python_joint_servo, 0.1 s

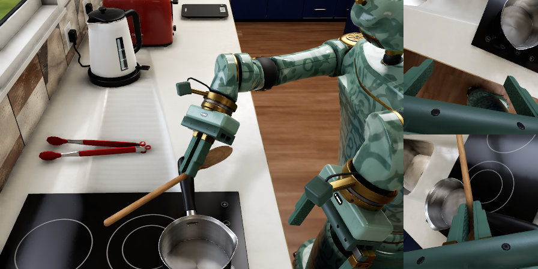R joints 102 -18 -56 62 80 -88 65, 598 237 145, 43 59 -68, 61 -75 -27, 9. L joints 119 87 -59 114 160 -149 99, 417 454 179, 34 3 -94, 17 -99 3, 110. Torso joints 189. Camera 590 805 654, -2 -80 -60, -100 2 1
right.servo_j([1.780, -0.307, -0.972, 1.089, 1.390, -1.539, 1.130])
right.gripper.move(0.009)
left.servo_j([2.069, 1.517, -1.022, 1.991, 2.787, -2.602, 1.733])
left.gripper.move(0.110)
torso.move(0.189)

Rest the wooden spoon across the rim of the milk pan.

right.servo_j([1.792, -0.350, -1.064, 1.028, 1.458, -1.354, 0.991])
right.gripper.move(0.000)
left.servo_j([2.066, 1.516, -1.023, 1.992, 2.781, -2.595, 1.727])
